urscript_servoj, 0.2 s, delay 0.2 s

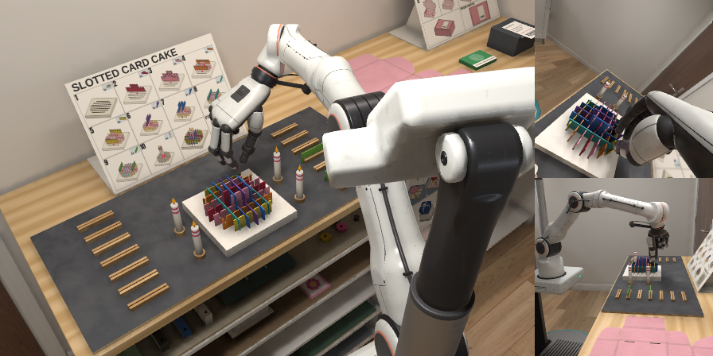R joints 12 40 62 3 114 -149, 675 17 123, -1 11 -99, -10 99 11, 10, tips 21 51 176, 33 82 177, 8 82 177, -14 59 81, -31 58 74. Torso joints 440. Base. Camera -227 401 914, 67 -34 -66, -49 -87 -4
servoj([0.2137, 0.6985, 1.0835, 0.0539, 1.9951, -2.6055])
rq_move(236)
set_thumb([0.021, 0.051, 0.176])
set_index([0.033, 0.082, 0.177])
set_middle([0.008, 0.082, 0.177])
set_ring([-0.014, 0.059, 0.081])
set_little([-0.031, 0.058, 0.074])
set_torso([0.440])
set_base([0.000, 0.000, 0.0000])

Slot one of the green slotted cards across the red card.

servoj([0.3057, 0.6140, 1.1360, 0.1460, 1.8769, -2.4014])
rq_move(225)
set_thumb([0.021, 0.047, 0.176])
set_index([0.034, 0.085, 0.177])
set_middle([0.008, 0.085, 0.177])
set_ring([-0.014, 0.058, 0.090])
set_little([-0.030, 0.054, 0.082])
set_base([0.000, 0.000, 0.0001])
